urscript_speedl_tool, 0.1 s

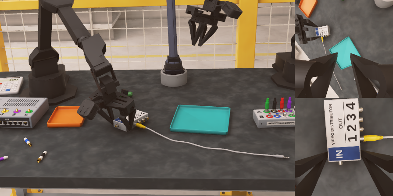R -106 573 1139, 18 97 18, 76 -2 -65, 66. L 141 362 1263, -29 95 -13, 72 31 62, 26. Camera 1389, -2 39 92, 100 4 0

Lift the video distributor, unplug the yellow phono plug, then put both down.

speedl(in_tool([0.002, 0.000, 0.004, 0.00, 0.00, 0.00]), a=5) # right
rq_move(17) # right
speedl(in_tool([0.000, 0.000, 0.000, 0.00, 0.00, 0.00]), a=5) # left
rq_move(153) # left
